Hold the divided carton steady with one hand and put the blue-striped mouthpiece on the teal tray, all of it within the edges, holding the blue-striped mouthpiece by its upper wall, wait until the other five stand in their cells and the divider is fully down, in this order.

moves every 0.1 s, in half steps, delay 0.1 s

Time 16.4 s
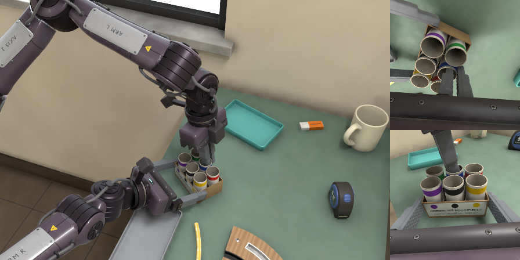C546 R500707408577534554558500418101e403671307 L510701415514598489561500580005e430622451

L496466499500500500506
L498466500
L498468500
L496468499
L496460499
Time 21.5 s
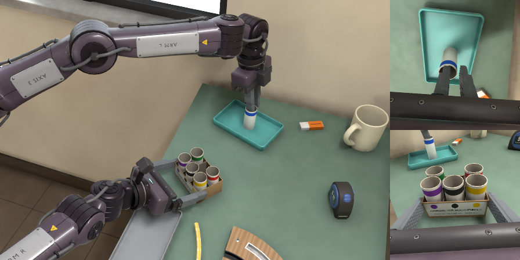C546 R500707408577534554558500418101e403671307 L539698460513599489561500579015e447636436

L492462500
L494456500500500500510
L494456499
L495464497
L495478497
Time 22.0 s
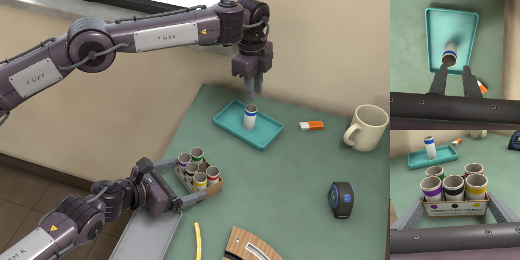C546 R500707408577534554558500418101e403671307 L539687460514598489561500579025e447635435

L494492499
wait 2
R498498500500500500510
hold
R496498499
hold
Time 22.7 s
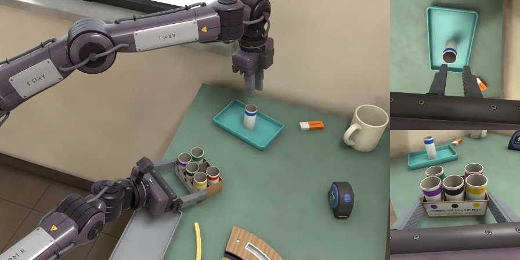C546 R500707408577534554558500418102e403671307 L539686460514598489561500579025e447635435

hold
hold
R495496497 L492496498500500500522
R481488487 L488486497
R467478475 L487476495500500500540
R455464468 L485470494500500498537e494488500
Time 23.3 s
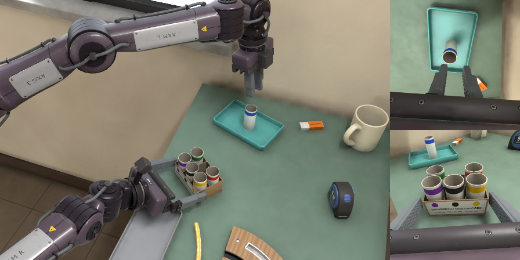C546 R498706407577534554558500418110e403671305 L538686461513599489561500579031e447634435

R449450464 L485472494500500498540e494488500
R447440464 L486472497500500500530e497494497
R449434466 L486474497500500500535e501496496
R459446473 L486474497e501498496
R471462482 L489476495e501500496
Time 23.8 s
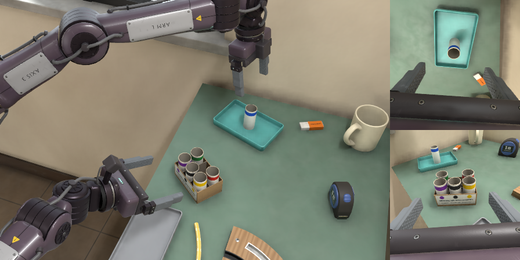C546 R484691396577534554558500418110e400664287 L536678460514598489561500579109e444628434

R485480492 L490486498e502504499
R495492497 L494494499e504506499
Le504510499
hold
hold
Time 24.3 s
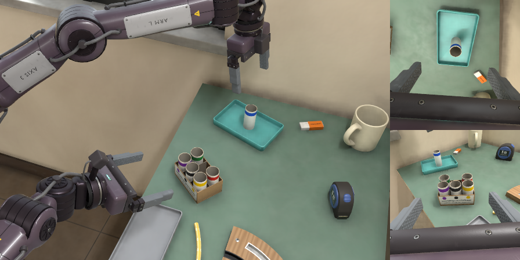C546 R482688395577534554558500418110e399663285 L535675459514598489561500579110e443627434

hold
hold
hold
L496498499
hold
hold
